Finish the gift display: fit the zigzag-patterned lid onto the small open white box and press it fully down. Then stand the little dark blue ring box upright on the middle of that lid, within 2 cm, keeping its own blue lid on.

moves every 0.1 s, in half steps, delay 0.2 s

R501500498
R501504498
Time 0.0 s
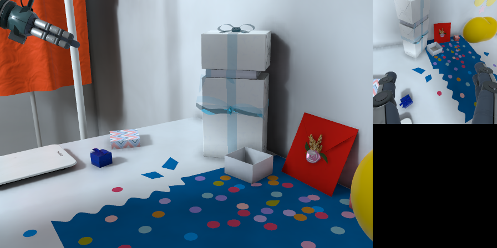C519 R438525469590544504514482403106t500437622i510562623m490562623e377455432

R501512498e499514502
R502526497e499528502
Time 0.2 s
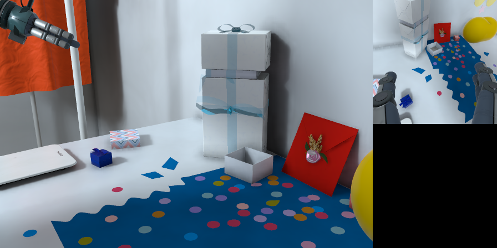C519 R438526469590544504514482403106t500437622i510562623m490562623e377455432

R502538497e499540502
R501546498e500546507
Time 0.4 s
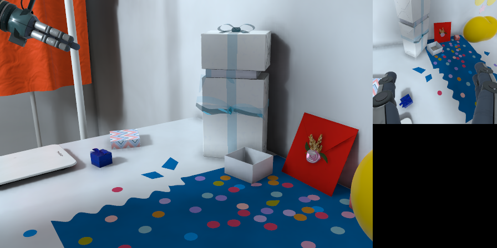C519 R438528469590544504514482403106t500437622i510562623m490562623e377458432

R501550498e502548508
R501548498e500548507
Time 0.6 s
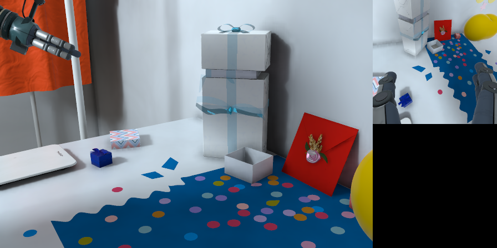C519 R438534469590544504514482403106t500437622i510562623m490562623e377463433

R501544498e498546503
R501540498e499544502
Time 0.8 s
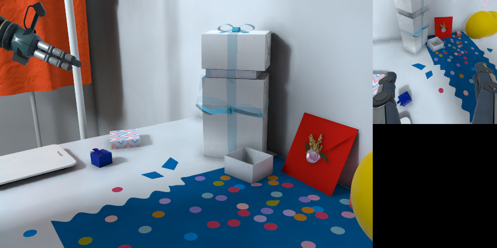C519 R438539469590544504514482403106t500437622i510562623m490562623e377468433

R502540497e499544502
R502540497e499542502
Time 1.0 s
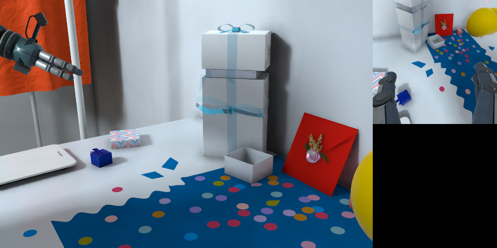C519 R438544469590544504514482403106t500437622i510562623m490562623e377473433

R501540498e499542502
R501540498e499544502
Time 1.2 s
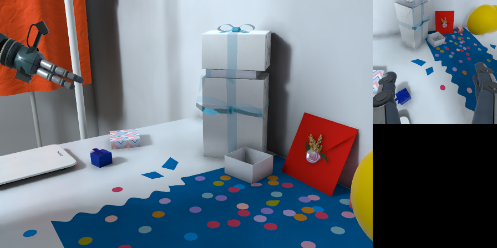C519 R438548469590544504514482403106t500437622i510562623m490562623e377477433

R501542498e500544504
R501540498e500542504
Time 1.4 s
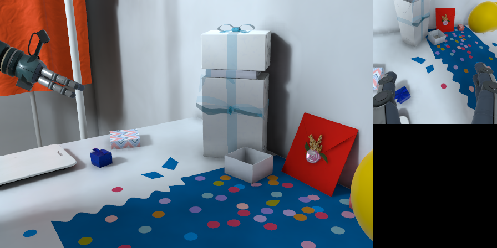C519 R438553469590544504514482403106t500437622i510562623m490562623e377482433

R501538498e499540502
R501534498e498540499
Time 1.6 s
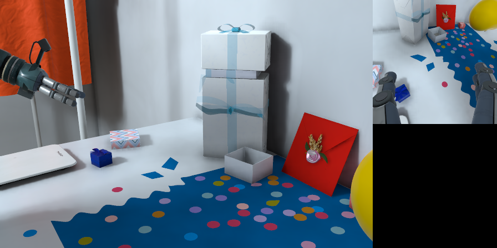C519 R438557469590544504514482403106t500437622i510562623m490562623e377486433

R501526498e497536493
R501514498e496522495
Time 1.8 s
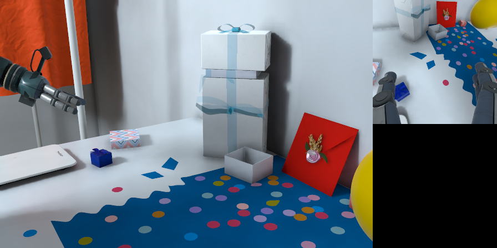C519 R438561469590544504514482403106t500437622i510562623m490562623e377490433

hold
hold
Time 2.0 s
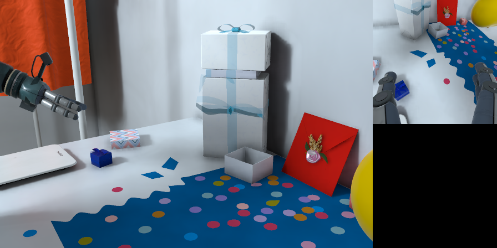C519 R438563469590544504514482403106t500437622i510562623m490562623e377493432

R501500498
hold
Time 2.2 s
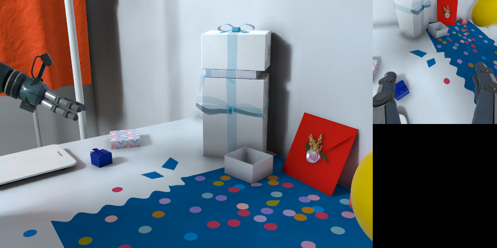C519 R438563469590544504514482403106t500437622i510562623m490562623e377493432

hold
R502502501511506502500
R503504507527514502500
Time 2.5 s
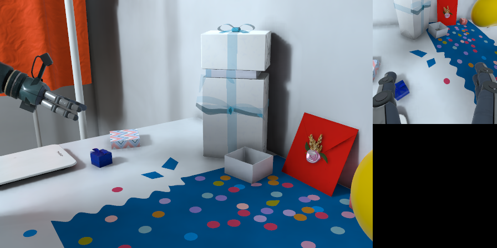C519 R438563469590544504514482403106t500437622i510562623m490562623e377493432

R506506513546524505500
R507508519564534506500
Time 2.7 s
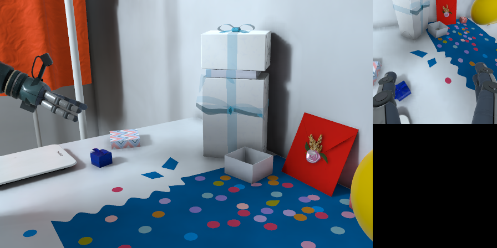C519 R438563470589544504509491401106t500437622i510562623m490562623e377493432

R505510522571542506500
R504510524574544505500
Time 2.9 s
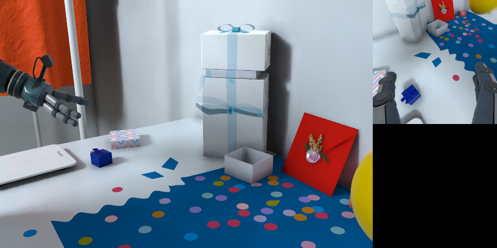C519 R439564472589546503497514401106t500437622i510562623m490562623e378494434

R504508524574546505500
R505508522572548504500
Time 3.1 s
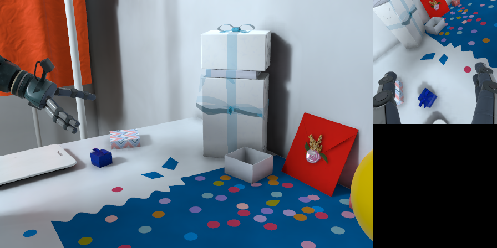C519 R439565475588547501480540410106t500437622i510562623m490562623e378496436

R508510521572550502500
R508510521570550501500
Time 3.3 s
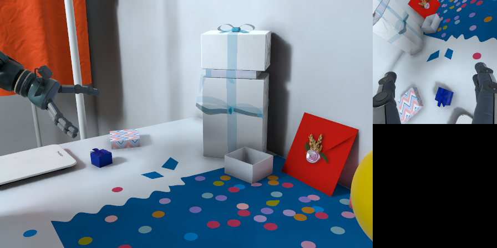C519 R440566478587549499464561429106t500437622i510562623m490562623e379498439

R505508522570550501500
R505508522569552498500
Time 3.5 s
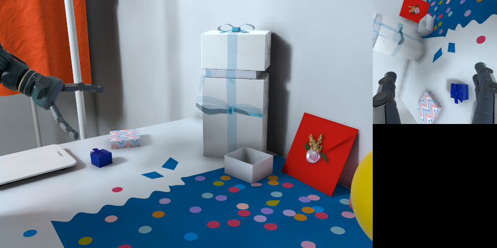C519 R440567480586550495453576456106t500437622i510562623m490562623e379500441

R505510522569554495500
R505510522569554495500e502536524
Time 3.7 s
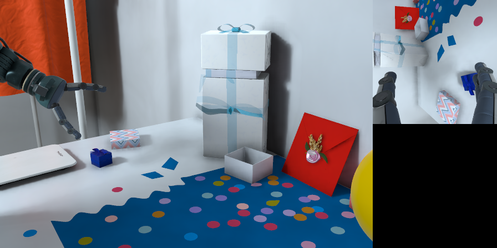C519 R441568483585551491448584486106t500437622i510562623m490562623e380503444

R505508522569552495500
R505508519568552492500
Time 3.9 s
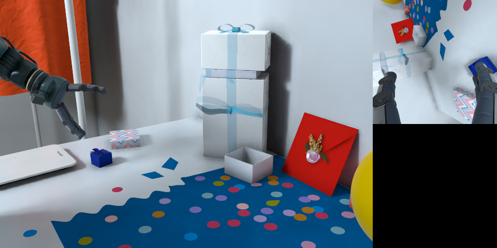C519 R441569485584553487450584519106t500437622i510562623m490562623e381506447

R506508520567554490500
R505508522567554490500
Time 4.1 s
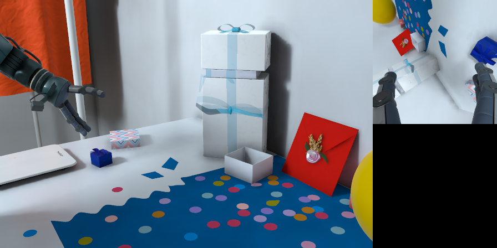C519 R442570488583554484459577549106t500437622i510562623m490562623e381509449

R505508522567552490500
R505508522568550488500
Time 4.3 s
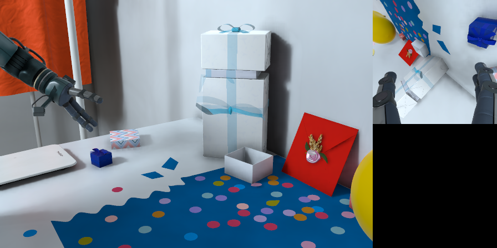C519 R442571490581555481474563573106t500437622i510562623m490562623e382513451

R505510522569550486500
R505510522571550487500
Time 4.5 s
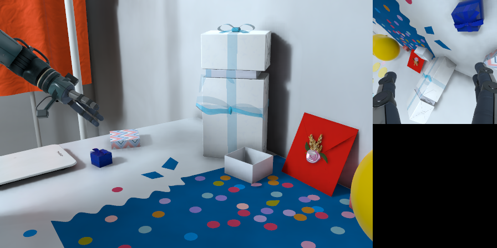C519 R443572493580557480492543590106t500437622i510562623m490562623e383516453

R505508522571550487500
R505508522571550487500e501540510
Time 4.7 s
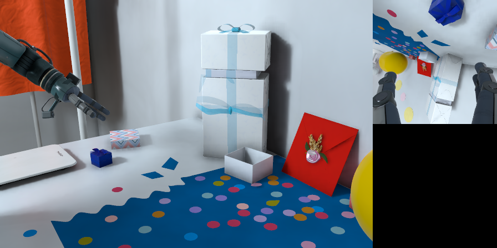C519 R443574495579558480512518598106t500437622i510562623m490562623e384519455

R505510522571548487500e501538510
R504510524573546488500
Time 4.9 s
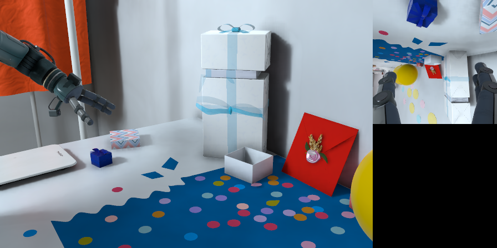C519 R444575498578560481530491595106t500437622i510562623m490562623e384523456

R507508523573546491500
R507508523573546491500
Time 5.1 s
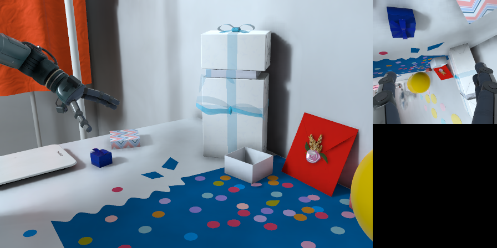C519 R444576501577561484545465582106t500437622i510562623m490562623e384526456

R506510525572544493500
R504510524574544494500
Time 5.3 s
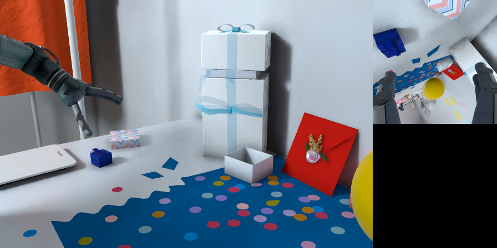C519 R445577504577563487556444561106t500437622i510562623m490562623e385528457

R505510522575544497500
R506510525575544499500
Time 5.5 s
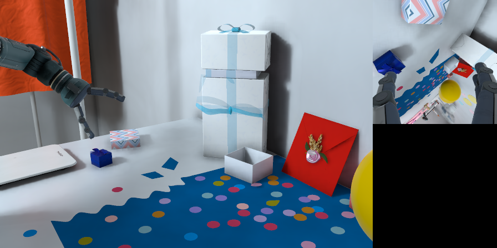C519 R445578507576564492563430533106t500437622i510562623m490562623e385531457

R506510525575546504500e503534499
R506510525574548505500
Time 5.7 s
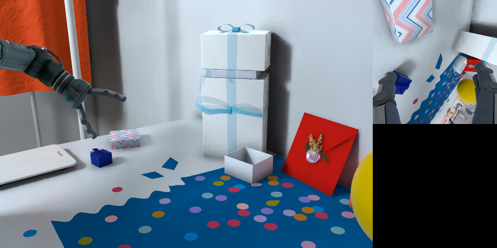C519 R446580510576566498566425502106t500437622i510562623m490562623e385533457

R507510523573548507500
R507510523570548508500
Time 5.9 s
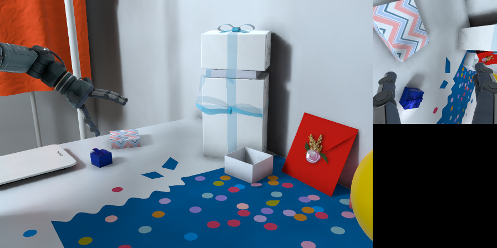C519 R446581513574567503565430470106t500437622i510562623m490562623e386537457

R504510524568552511500
R504510524567554513500
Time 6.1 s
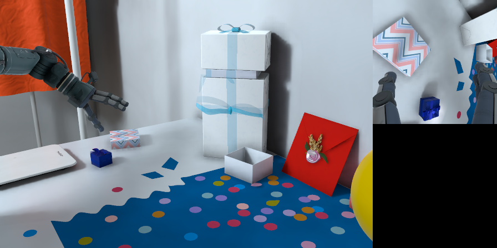C519 R447582516573568507559444442106t500437622i510562623m490562623e387540457

R506510525566554515500e515516514
R508510526563554515500e520508517
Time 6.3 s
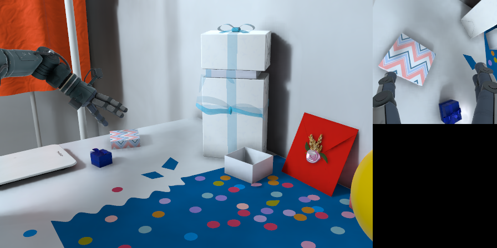C519 R448583519571570510547464419106t500437622i510562623m490562623e388543458

R507510530546542514500
R508512533526524511500
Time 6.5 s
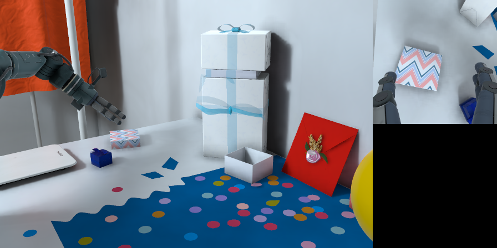C519 R448585522569571513530487406106t500437622i510562623m490562623e390544460

R507510523512508507500
R502504508
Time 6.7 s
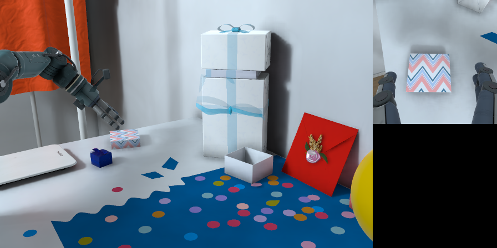C519 R449586526567573513521498402106t500437622i510562623m490562623e394545463

hold
hold
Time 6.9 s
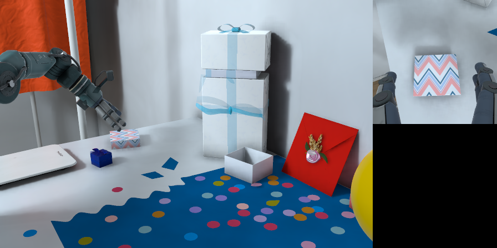C519 R450587528566574514520500402106t500437622i510562623m490562623e395545464

hold
hold
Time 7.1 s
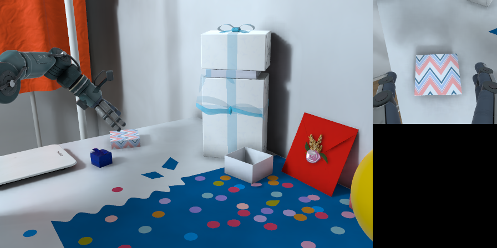C519 R449587528566573514521500402106t500437622i510562623m490562623e395545464

R501498494
R500496493
hold
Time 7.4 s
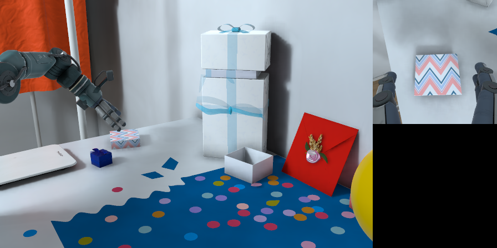C519 R450587527566574514521500402106t500437622i510562623m490562623e395545464

R499496495
hold
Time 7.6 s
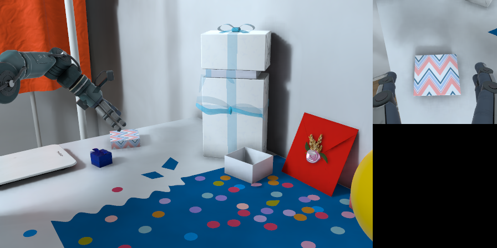C519 R449587527566574514521500402106t500437622i510562623m490562623e395545464

hold
R502512497t500504500i500496500m500496500
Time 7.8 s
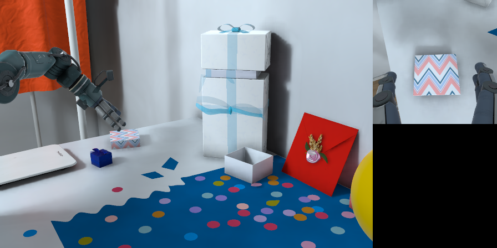C519 R449587527566574514521500402106t500437622i510562623m490562623e395545463

R505526496500502500500t500505500i500495500m500495500
R509544496
